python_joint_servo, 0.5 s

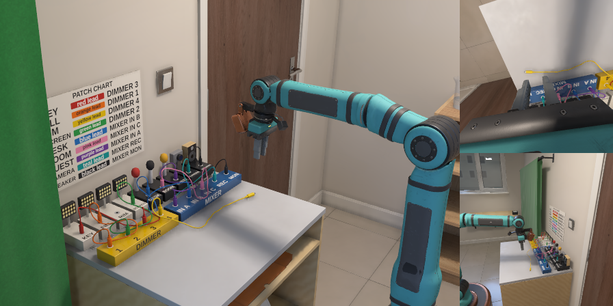R joints -14 -4 97 1 83 -8, 617 142 201, 6 3 -100, -38 93 1, 26. Camera -710 1126 949, 76 -50 -41, -54 -84 2
arm.servo_j([-0.243, -0.063, 1.697, 0.020, 1.441, -0.145])
arm.gripper.move(0.026)

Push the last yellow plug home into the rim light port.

arm.servo_j([-0.233, -0.058, 1.690, 0.007, 1.470, -0.165])
